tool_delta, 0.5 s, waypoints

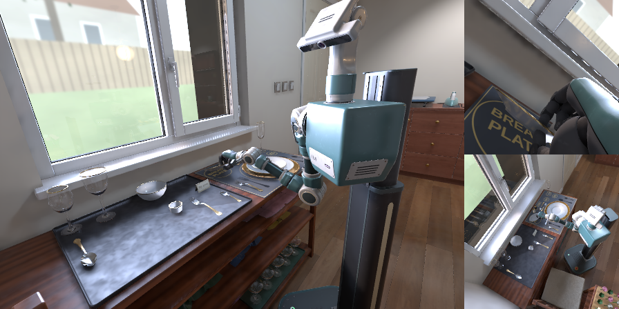R -83 435 1144, -45 79 41, -58 -61 54, 0, tips 18 33 107, 20 48 107, 7 45 63, -10 43 56, -22 42 51. Base. Camera 1245, -2 31 95, 100 7 0

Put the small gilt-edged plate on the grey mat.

R499474530536500500501t498507494i502490493m500500500r500500500l501500501 B500500500
